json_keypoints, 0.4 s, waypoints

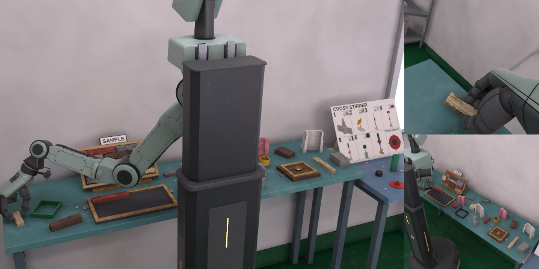R 379 595 824, 0 0 -100, -14 99 0, 24, tips 20 35 149, 31 79 150, 8 79 150, -13 49 79. Base. Camera -1269 573 1802, 84 -37 -39, -40 -92 2
{"arm": {"points": [379.2, 595.3, 943.7, 382.3, 573.1, 823.8, 376.1, 617.0, 823.7], "thumb": [19.6, 35.2, 148.7], "index": [30.6, 78.6, 149.9], "middle": [8.0, 78.7, 149.7], "ring": [-13.0, 48.5, 78.5]}, "base": [0.0, 0.0, 0.000]}

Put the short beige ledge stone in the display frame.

{"arm": {"points": [378.6, 592.4, 964.2, 381.4, 579.5, 844.1, 377.6, 607.1, 844.3], "thumb": [21.6, 58.6, 141.2], "index": [29.5, 67.8, 146.7], "middle": [8.0, 67.8, 145.8], "ring": [-13.0, 48.2, 72.9]}, "base": [0.2, 0.0, 0.001]}
